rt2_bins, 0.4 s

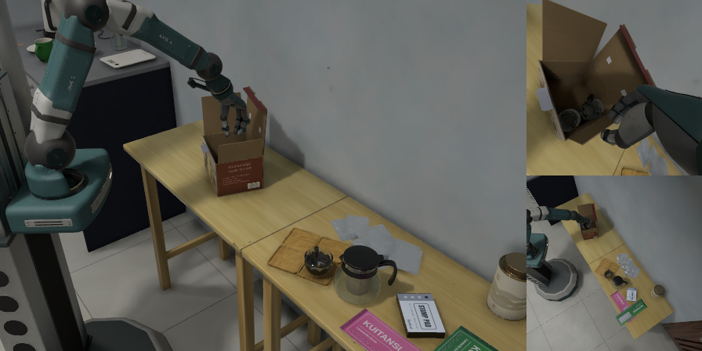R 491 294 232, -8 -19 -98, 73 66 -19, 23, tips 15 28 124, 21 66 125, 4 66 125. Base. Camera 550 -1075 923, 2 85 -53, 100 -3 -1

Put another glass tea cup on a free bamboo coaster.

0 116 169 82 127 134 140 195 128 128 128 128 128 128 128 128 128 128 128 128
